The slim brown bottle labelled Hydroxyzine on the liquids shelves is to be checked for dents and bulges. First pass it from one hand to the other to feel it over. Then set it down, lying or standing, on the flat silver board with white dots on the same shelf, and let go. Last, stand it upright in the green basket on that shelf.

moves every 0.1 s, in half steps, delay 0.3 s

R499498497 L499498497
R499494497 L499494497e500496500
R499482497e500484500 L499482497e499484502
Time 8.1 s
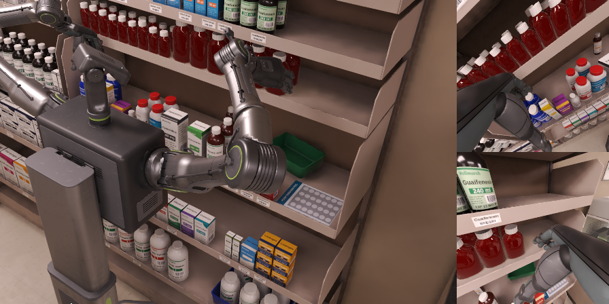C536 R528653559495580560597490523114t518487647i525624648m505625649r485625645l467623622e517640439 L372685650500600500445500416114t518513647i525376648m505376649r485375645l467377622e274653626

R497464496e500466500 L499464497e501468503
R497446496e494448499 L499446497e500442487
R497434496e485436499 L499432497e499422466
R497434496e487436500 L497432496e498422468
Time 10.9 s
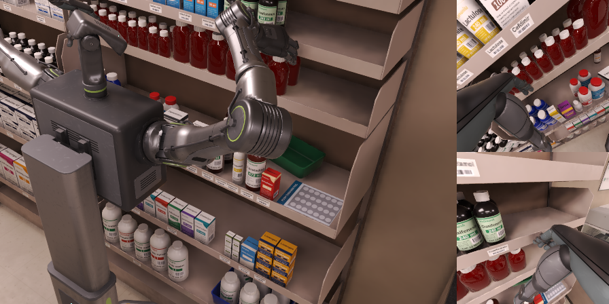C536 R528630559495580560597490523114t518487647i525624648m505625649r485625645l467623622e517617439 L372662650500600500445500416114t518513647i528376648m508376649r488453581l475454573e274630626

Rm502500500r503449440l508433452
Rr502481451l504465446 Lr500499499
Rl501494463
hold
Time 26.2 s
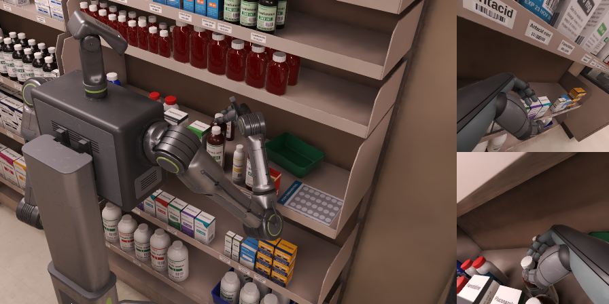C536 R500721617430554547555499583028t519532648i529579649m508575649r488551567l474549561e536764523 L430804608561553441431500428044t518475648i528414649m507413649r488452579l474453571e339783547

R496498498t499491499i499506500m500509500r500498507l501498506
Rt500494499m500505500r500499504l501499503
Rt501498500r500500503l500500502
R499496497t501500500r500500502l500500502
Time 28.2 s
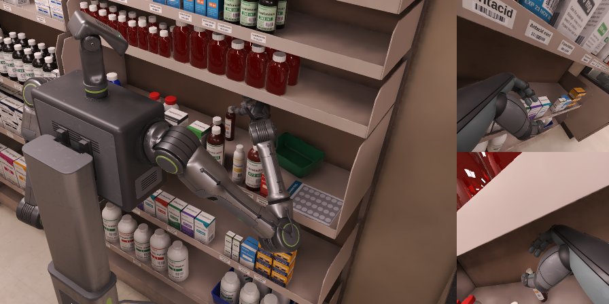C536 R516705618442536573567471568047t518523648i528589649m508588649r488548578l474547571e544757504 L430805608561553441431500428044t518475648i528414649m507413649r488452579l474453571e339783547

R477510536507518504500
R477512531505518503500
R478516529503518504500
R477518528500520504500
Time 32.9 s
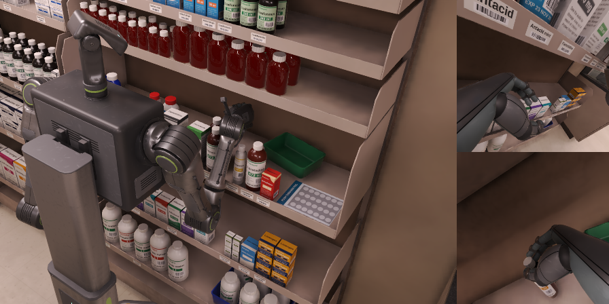C536 R509731646458543580587495549022t518535649i528574650m508575649r488548578l474547571e485780547 L430804608561553441431500428044t518475648i528414649m507413649r488452579l474453571e339783547

Rr500500496l501500497
Rr500500497l501501497
Rr500500497
Rr500500497l500500497
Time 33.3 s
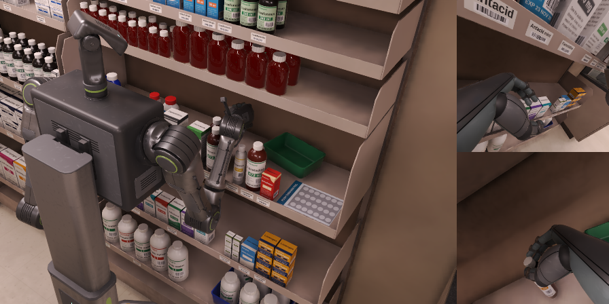C536 R509731646458543580587495549019t518537648i528574650m507575649r488548575l475547568e485780547 L430804608561553441431500428044t518475648i528414649m507413649r488452579l474453571e339783547

Rr500501497l500500497
hold
Rr499501497l500501497
R500496496500502500500
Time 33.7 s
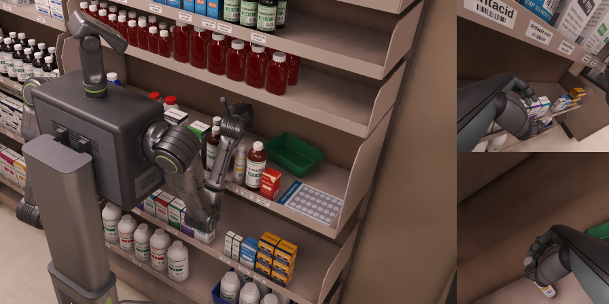C536 R509731646458543580587495549019t518537648i528574650m507575649r489548572l475548565e485780547 L430804608561553441431500428044t518475648i528414649m507413649r488452579l474453571e339783547

R505490491501504498500
R509478482501508494500i498488496r500502498l500501499
R515464471504512488500
R522452462508518484500
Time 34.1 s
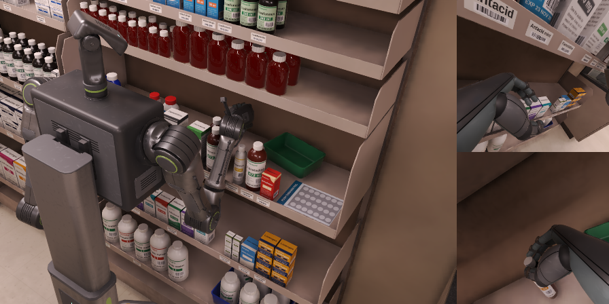C536 R509731646458543580587495548019t518537648i528574650m507575649r488549568l474548561e485780547 L430804608561553441431500428044t518475648i528414649m507413649r488452579l474453571e339783547

R532444451512522481500
R542442448514522480500
R552446446517520480500
R558452449517516480500
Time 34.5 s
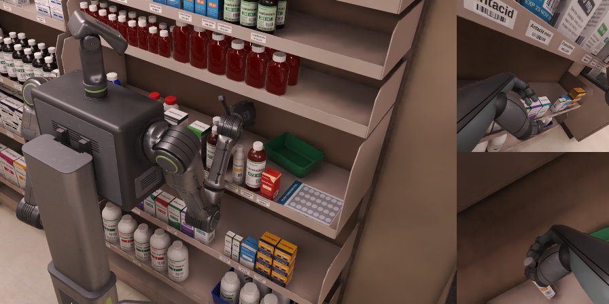C536 R512725642467543584590488542018t517538647i528574650m507574648r488551567l474549561e486780547 L430804608561553441431500428044t518475648i528414649m507413649r488452579l474453571e339783547

R559460454514514480500
R560464457511510483500
R561468459510508485500
R560470461507506486500
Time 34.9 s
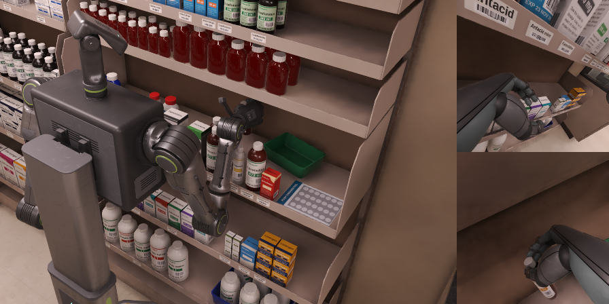C536 R522717634482538591592474530018t517538647i528574650m507574648r488551567l474549561e492781542 L430804608562553441431500428044t518475648i528414649m507413649r488452579l474453571e339783547

R560474461505506489500
R558476460505506491500
R560480457504508493500
R558482456504510493500
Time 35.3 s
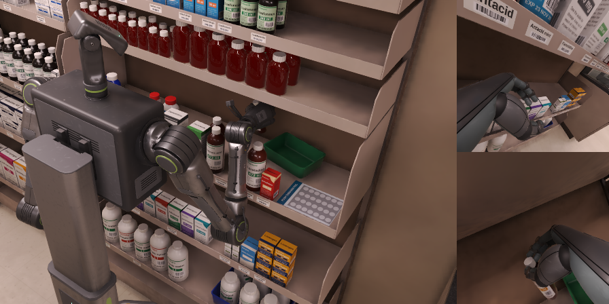C536 R533711628489535593590465524018t517538647i528574650m507574648r488551567l474549561e509778531 L430804608561553441431500428044t518475648i528414649m507413649r488452579l474453571e339783547

R557486455503510495500
R548490459502510496500
R541492465501510498500
R526494475t503519494i499487495
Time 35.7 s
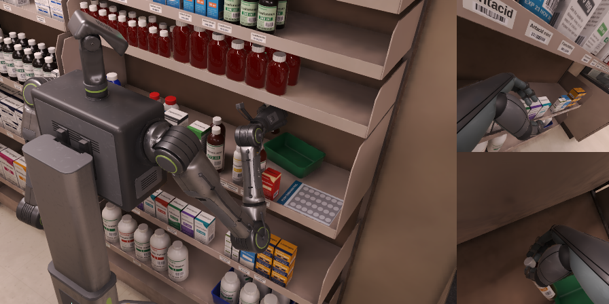C536 R544708621495534594590461519018t518538647i528574650m507574648r488551567l474549561e526772517 L430804608561553441431500428044t518475648i528414649m507413649r488452579l474453571e339783547

R514496487500506500500
hold
hold
hold
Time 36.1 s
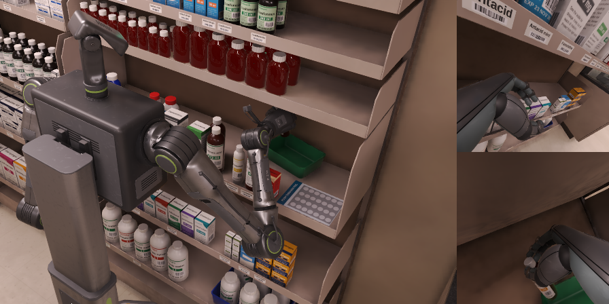C536 R551708616499533594590460515018t518538648i528574649m507573648r488551567l474549561e535766505 L430804608561553441431500428044t518475648i528414649m507413649r488452579l474453571e339783547

hold
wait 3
R494496499
hold
hold
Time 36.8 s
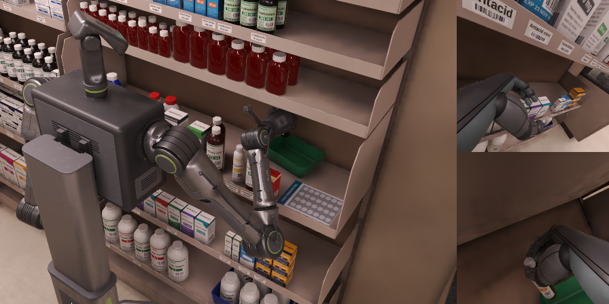C536 R551708615500533594591460514018t518537648i528574649m507573648r488551567l474549561e535766505 L430804608561553441431500428044t518475648i528414649m507413649r488452579l474453571e339783547

hold
R512498486502504501500
R528500472502510501500
R548504455503518504500
R559504445502524505500
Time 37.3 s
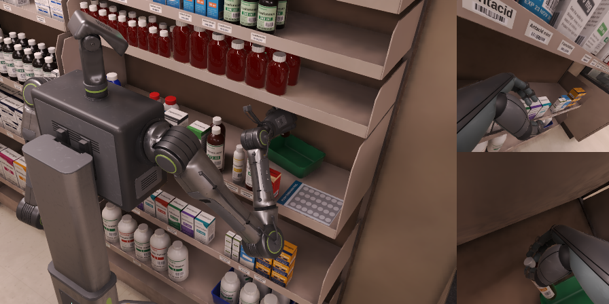C536 R551708615500533594591460514018t518537648i528574649m507573648r488551567l474549561e535766505 L430804608561553441431500428044t518475648i528414649m507413649r488452579l474453571e339783547

R566506437504528506500
R568506433504530506500
R567508431504532506500
R563506429504536506500
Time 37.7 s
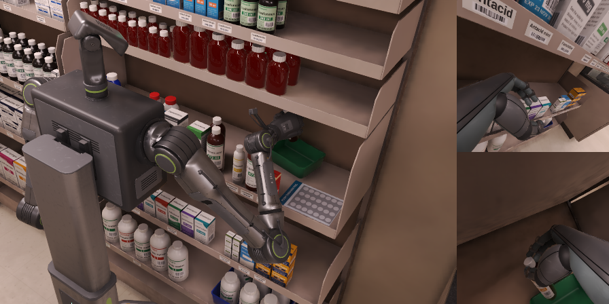C536 R560709608509532594593463504018t518537648i528574649m507573648r488551567l474549561e539762496 L430804608561553441431500428044t518475648i528414649m507413649r488452579l474453571e339783547

R562508426504540506500
R560510423505542507500
R555514418506546505500
R548518415506548505500
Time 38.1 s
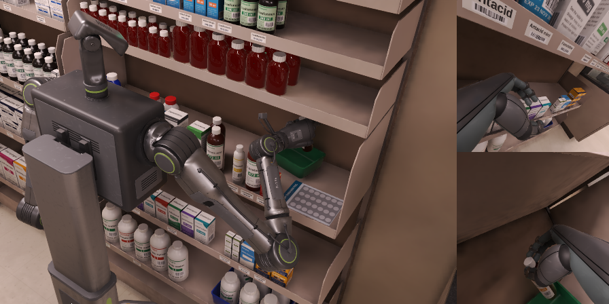C536 R572710597525531592593466486018t518537648i528574649m507573648r488551567l474549561e543755484 L430804608561553441431500428044t518475648i528414649m507413649r488452579l474453571e339783547

R540522413507550504500
R532526411506550501500
R520528412507550499500
R510528411506552496500
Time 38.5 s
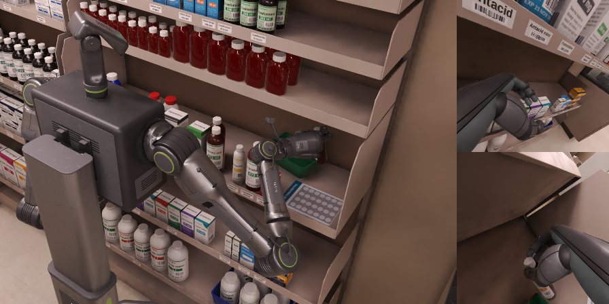C536 R583713583546530584588471462018t518537648i528574649m507573648r488551567l474549561e542753479 L430804608561553441431500428044t518475648i528414649m507413649r488452579l474453571e339783547

R497526413507552495500
R485524414505552491500
R476522416503550490500
R467520416501550489500
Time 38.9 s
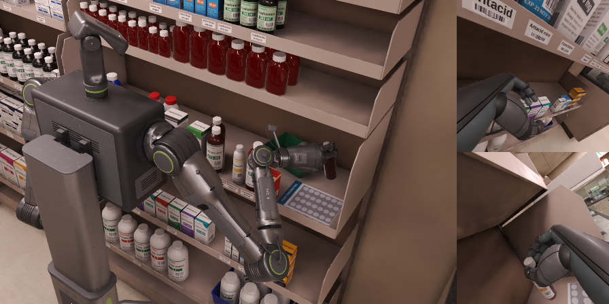C536 R588717567568526569574472438018t518537648i528574649m507573648r488551567l474549561e535760478 L430804608561553441431500428044t518475648i528414649m507413649r488452579l474453571e339783547

R459514418501550489500
R451512421499550488500
R442508424499552488500i498486496m500494498
R436506427497552489500
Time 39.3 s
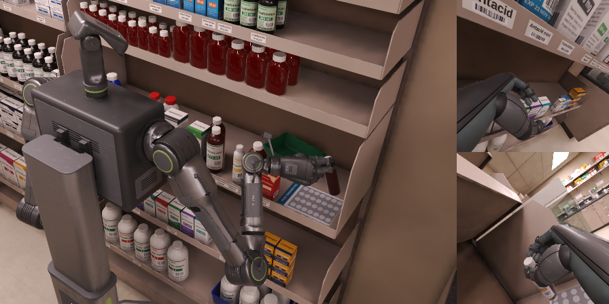C536 R586721552585521548552470420018t518537648i528574649m507573648r488551567l474549561e522771483 L430804608561553441431500428044t518475648i528414649m507413649r488452579l474453571e339783547

R431506429495550493500
R429512432493548496500
R429526437494542499500
R432542443495534504500
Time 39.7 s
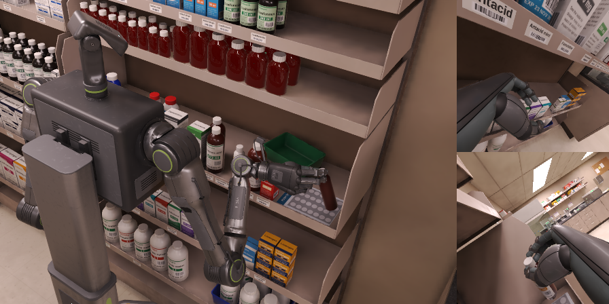C536 R578722538596516521526467409018t518537648i529574650m508574648r488551567l474549561e505781490 L430804608561553441431500428044t518475648i528414649m507413649r488452579l474453571e339783547

R439566453501520512500
R446588466504506518500
R452606480509492522500
R457616492510478525500
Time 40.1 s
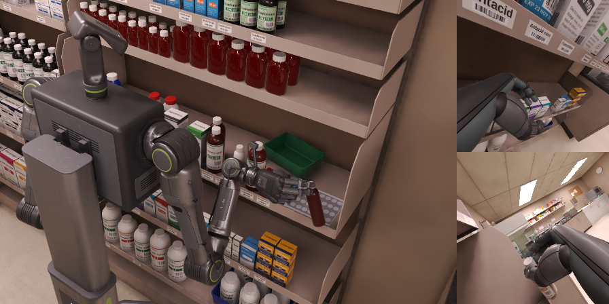C536 R567727527599517499505464407018t518537648i529574650m508573648r488551567l474549561e489786496 L430804608561553441431500428044t518475648i528414649m507413649r488452579l474453571e340783547

R461616502511468526500
R464610509510462525500
R466600514510458525500
R466590519509456522500
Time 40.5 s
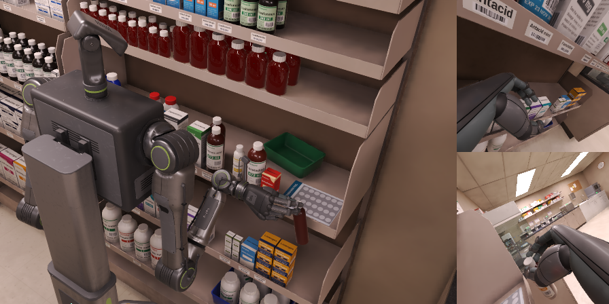C536 R559745524596529505514469406018t518537648i529574650m508573648r488551567l474549561e467788491 L430804608561553441431500428044t518475648i528414649m507413649r488452579l474453571e339783547

R464578522507454522500
R462570526506454519500
R460560529506452519500
R456556534506452519500
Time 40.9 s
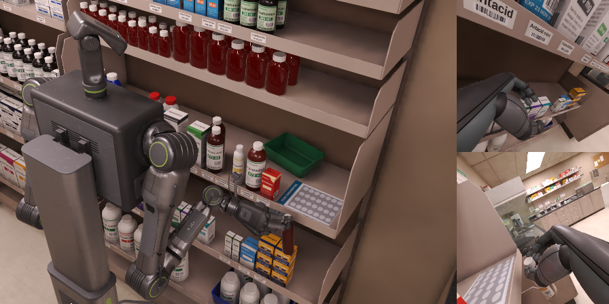C536 R554763528587540528539477411018t518537648i529574650m508574648r488551567l474549561e447784480 L430804608561553441431500428044t518475648i528414649m507413649r488452579l474453571e339783547

R451548538504450518500
R449544543503450517500
R447538547503450515500
R444536552504450513500
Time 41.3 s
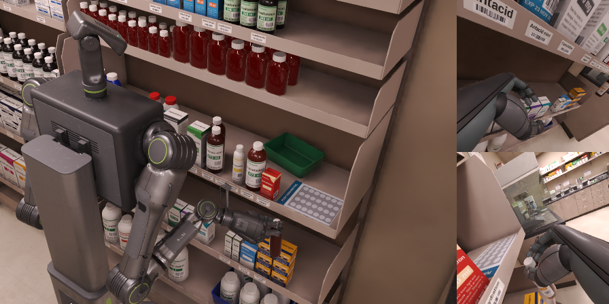C536 R546774534572548551563486424018t518537648i529574650m508574648r488551567l474549561e435777469 L430804608561553441431500428044t518475648i528414649m507413649r488452579l474453571e339783547

R441532558505450512500t504518495i497486495
R440530564506450510500
R441528571507450508500
R445526577508448506500
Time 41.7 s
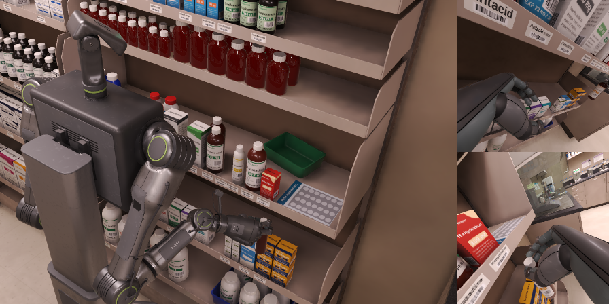C536 R537781542551552568582493444018t518537648i529574650m508574648r488551567l474549561e428772462 L430804608561553441431500428044t518475648i528414649m507413649r488452579l474453571e340783547

R448524584510448503500
R452524590511448501500
R456522594512450499500
R461522599513452497500
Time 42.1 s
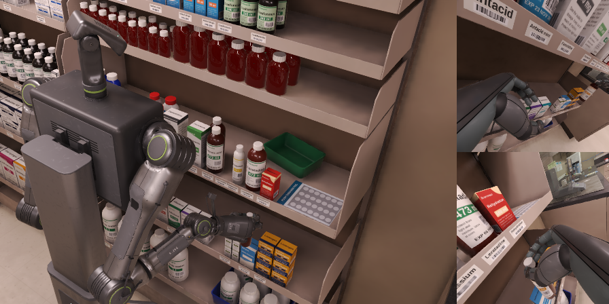C536 R526787555528551581595499468018t518537648i528573649m508573648r488551567l474549561e425769460 L430804608562553441431500428044t518475648i528414649m507413649r488452579l474453571e340783547

R464520601513454496500
R469522601512456495500
R471522600511458492500
R474524599509460491500
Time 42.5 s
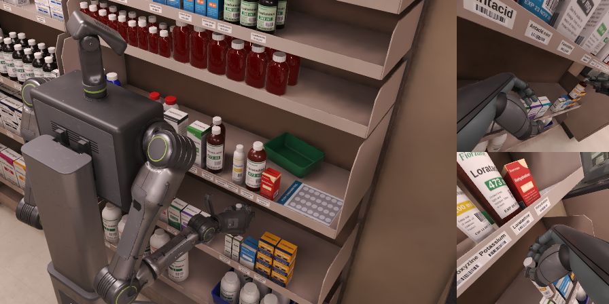C536 R517791571505546589600500495018t518537648i528573649m508573648r488551567l474549561e428772463 L430804608561553441431500428044t518475648i528414649m507413649r488452579l474453571e340783547

R475530602507458490500
R474536604504458488500
R471546604500456487500
R468554603498456486500
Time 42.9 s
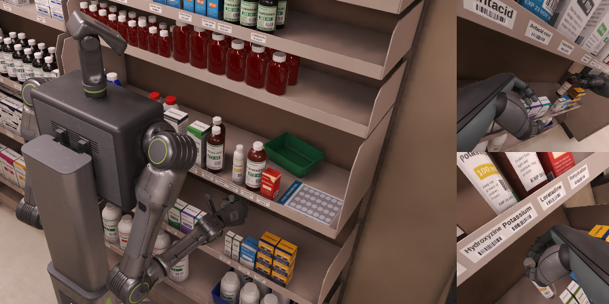C536 R512795587486540590598496518018t518537648i528573649m508573648r488551567l474549561e435778470 L430804608561553441431500428044t518475648i528414649m507413649r488452579l474453571e340783547

R462562597497454489500
R458566591496454491500
R456566583495454493500t503520494
R455566580492454494500
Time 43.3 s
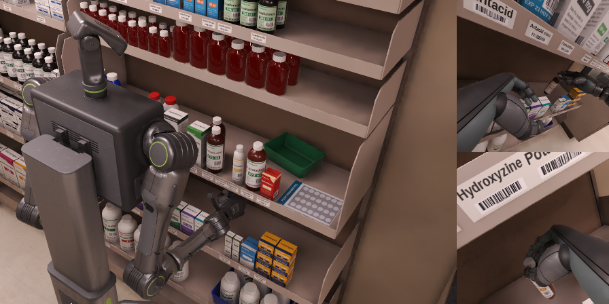C536 R506804604467542585591490540018t518537648i528573649m508573648r488551567l474549561e445783481 L430804608561553441431500428044t518475648i528414649m507413649r488452579l474453571e340783547

R452566577491452495500
R452566577490452497500
R453560570489454499500
R459552562489460499500
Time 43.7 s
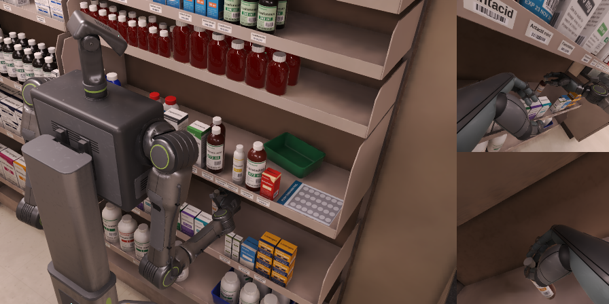C536 R497816617448546572577489562018t518537648i528573649m508573648r488551567l474549561e454787493 L430804608561553441431500428044t518475648i528414649m507413649r488452579l474453571e340783547

R466542550492466498500
R473534540494472499500
R480524530495478497500
R486516520496486498500
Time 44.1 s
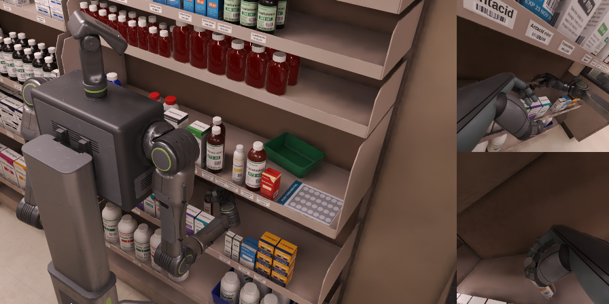C536 R489826628432549555560493580018t518537648i528573649m508573648r488551567l474549561e464789507 L430805608561553441431500428044t518475648i528414649m507413649r488452579l474453571e340783547

R490508511496492498500
R495502504498496499500
hold
hold
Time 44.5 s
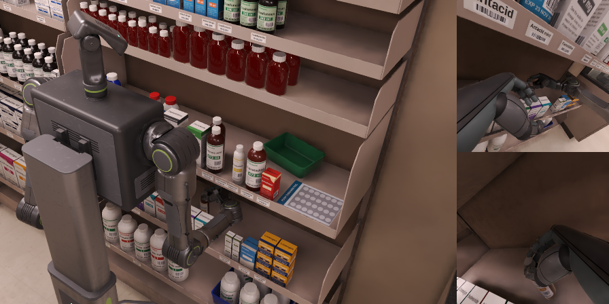C536 R485831633427551545550495587018t518537648i528573649m508573648r488551567l474549561e470789515 L430804608561553441431500428044t518475648i528414649m507413649r488452579l474453571e339783547

hold
R497504496t501510498i499493498m500498500 L515506514503498495500
Rt499500500i500499500m500500501 L533516532505498491500
Rt500499500i500501500m500501500 L557526556508498484500
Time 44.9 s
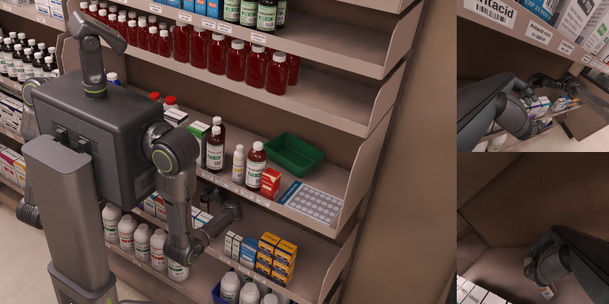C536 R485831633426551544549495587018t519537648i528573649m508573648r488551567l474549561e470789516 L430804608562553441431500428044t518475648i528414649m507413649r488452579l474453571e339783547

L573532573509498482500
Rt500500499i500501500m500502500 L583536583512498481500
R501498498t500499500i500501500m500502500 L591536587512498481500
R512486490498500499500t500496500i500505500m500505500r500500501 L593534586513500484500
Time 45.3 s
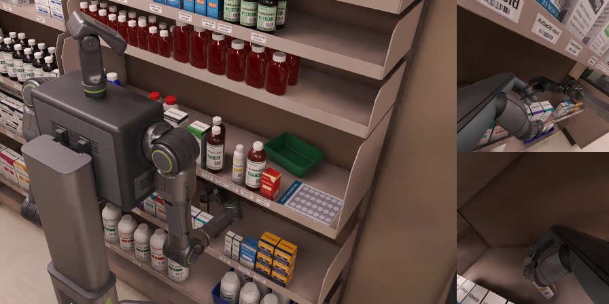C536 R485831633426551544549495587021t519535648i528575650m508573648r488551567l474549561e470789516 L436807614565551443432506427044t518475648i528414649m507413649r488452579l474453571e342784551

R528476481496500495500t499491500i500509500m500510500r500497503l501497503 L599530584511502488500
R549472469489502490500t499490500i500511500m500512501r500498507l501498506 L601524579508506493500
R563474460486504484500t499490500i500511500m500512501r500498506l500499505 L605520572508510497500
R567482458483504480500t500490500i500510500m499511501l500500503 L600520555506514505500
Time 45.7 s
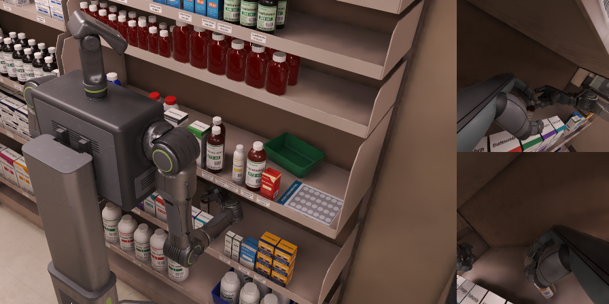C536 R486830633426552544549496587028t519532648i528578650m508577648r488550567l474549561e470789516 L451813629570547446433517428044t518475648i528414649m507413649r488452579l474453571e351788567

R563490460483504480500t500490500i500511500m499511500r500500502l500500502 L589520536504516509500
R552494468486504484500m500507500r500500502 L568520517503516513500
R540496478489504486500r500500502l501500502 L546516503502514510500
R522496487r500500502l501500502 L521510497501510507500
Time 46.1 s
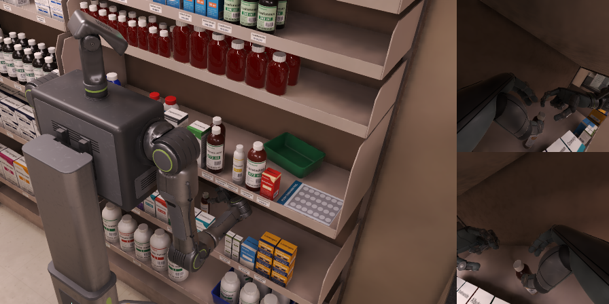C536 R496827626432562540550498587055t518519648i528592650m508593649r488548574l474547566e475789511 L468818641567548443428521433044t518475648i528414649m507413649r488452579l474453571e363789585

Rr500500503 L508504497
Rl500500502
Rr500500502
hold
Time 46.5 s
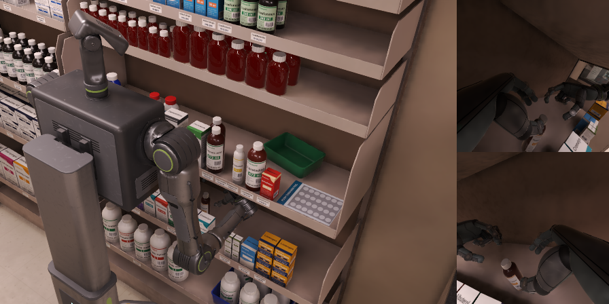C536 R503827623438569538552500586066t518514648i528598650m508598649r488548576l475547569e479788508 L476821642560551438422517439044t518475648i528414649m507413649r488452579l474453571e372787594

hold
hold
hold
R500498500
hold
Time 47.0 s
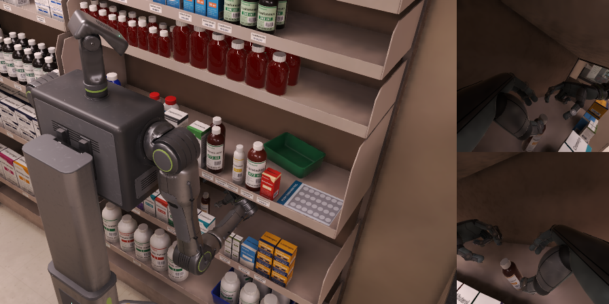C536 R503827623438569538552499586066t518514648i528598650m508598649r488548578l474547570e479788508 L476821642559552438422517440044t518475648i528414649m507413649r488452579l474453571e373787595

hold
L510508494500506504500
L521518486498514508500
L535528480497522514500
L540534475497528519500
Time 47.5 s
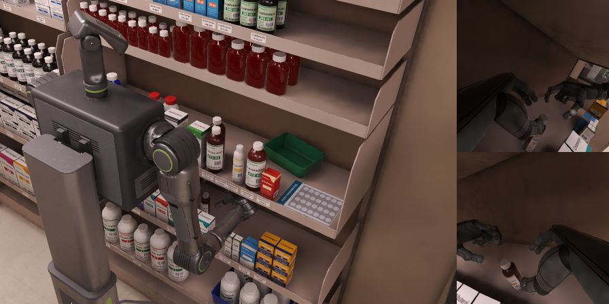C536 R504827623438569538552499586066t518514648i528598650m508598649r488548578l474547570e479788508 L476821642559552438422517439044t518475648i528414649m507413649r488452579l474453571e373787595

L539532473497528519500
L530530473497526519500
L521524477499522515500
L514518480500518513500
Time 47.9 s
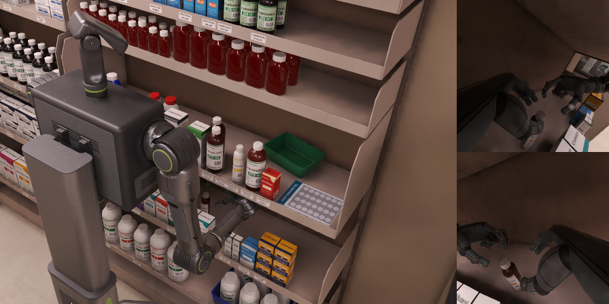C536 R504827623438569538552499586066t518514648i528598650m508598649r488548578l474547570e479788508 L480825639549554432416511448044t518475648i528414649m507413649r488452579l474453571e379785600

hold
hold
hold
L498498499
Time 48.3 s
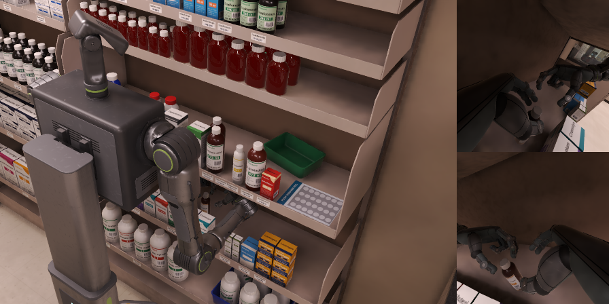C536 R504827623438569538552499586066t518514648i528598650m508598649r488548578l474547570e479788508 L484830634534557425408502460044t518475648i528414649m507413649r488452579l474453571e387782605

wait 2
Lt500497500i500504500m500503500
Lt500495500i500505500m500505500
Li500505500m500505500
Lt500496500i500505500m500505500
Lt500496500i500505500m500505500
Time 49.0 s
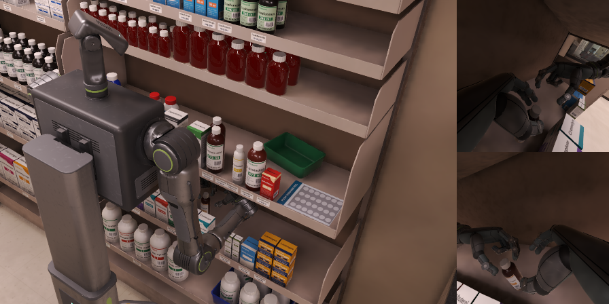C536 R504827623438569538552499586066t518514648i528598650m508598649r488548578l474547570e479788508 L485831634531558424408500462043t518475648i528414649m507414649r488452579l474453571e388782606

Li500506500m500505500
Lt499496500i500506500m500505500
Lt499496500i500506500m500505500
Lt500496500i500506500m500505500
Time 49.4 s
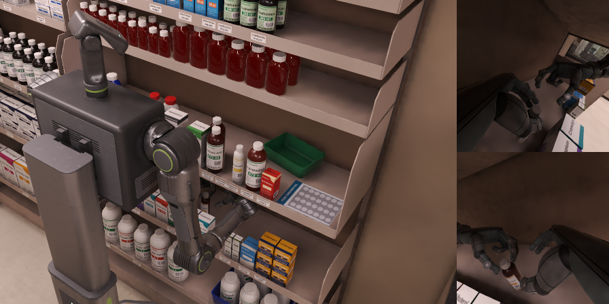C536 R504827623438569538552499586066t518514648i528598650m508598649r488548578l474547570e479788508 L485831634531558425408500462030t518469648i528421649m507420649r488452579l474453571e388782606

Lt500501500i500501500m500502500
Lt501493498i499504498m500503498r500500499l501500499
Lt501484495i499507497m500506497r500500496l501500497
Lt502478493i499510496m499508496
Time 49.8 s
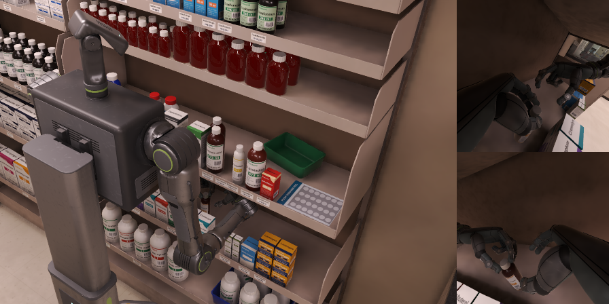C536 R504827623438569538552499586066t518514648i528598650m508598649r488548578l474547570e479788508 L485831634531558425408500462022t518466648i528427650m508426649r488452579l474453571e388782606

Lt502480494i499509497r500500496l501500497
Li498510497m499509496r500500497l501499497
Lr500500497
Lr500500497l500500497
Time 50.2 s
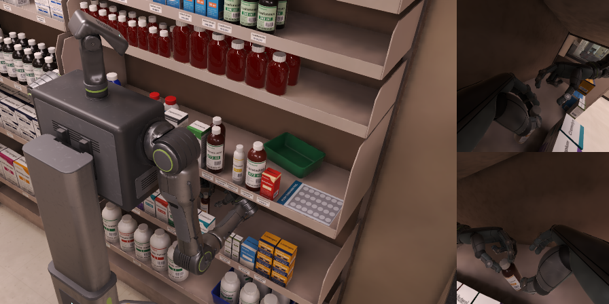C536 R504827623438569538552499586066t518514648i528598650m508598649r488548578l474547570e479788508 L485831634531558425408500462019t518465647i528428649m508426649r488452576l475453568e388782606

Lr500499497l500500497
hold
Lr500499497l500499497
L498496499
